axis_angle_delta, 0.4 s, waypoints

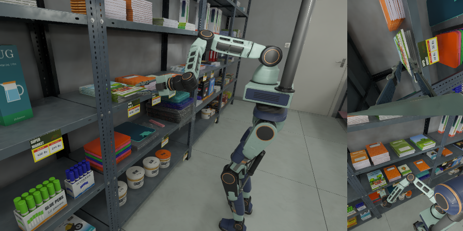R 567 437 1009, 96 6 -27, -27 0 -96, 24. Base. Camera -66 1200 1263, 45 -81 -38, -86 -51 5

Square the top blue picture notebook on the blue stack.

position: 0.2 -0.6 0.0; rotation: -0.11 -0.31 -0.95 0.2
base: 0.0 0.0 0.0
